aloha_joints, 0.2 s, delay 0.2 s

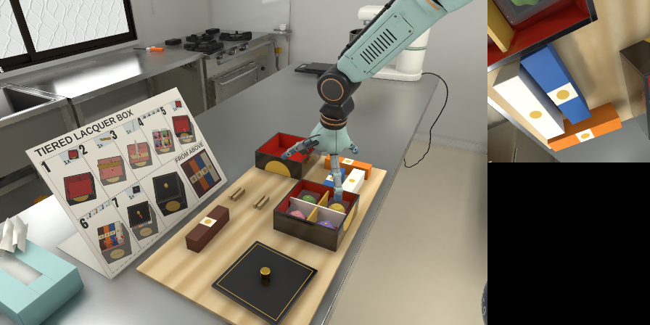R joints 22 15 113 -6 34 49, 404 -202 80, 8 -17 -98, 41 -89 18, 142, tips 0 -109 127, 95 55 129, -96 56 129. Torso joints 193. Base. Camera 317 576 553, 32 -80 -50, -94 -35 -4
[0.381, 0.268, 1.977, -0.110, 0.596, 0.859, 1.00, 0.000, -0.109, 0.127, 0.095, 0.055, 0.129, -0.096, 0.056, 0.129, 0.193, 0.000, 0.000, 0.000]

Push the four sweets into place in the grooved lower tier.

[0.288, 0.328, 1.821, -0.147, 0.697, 0.970, 1.00, 0.000, -0.109, 0.127, 0.095, 0.055, 0.129, -0.096, 0.056, 0.129, 0.193, 0.000, 0.000, 0.000]
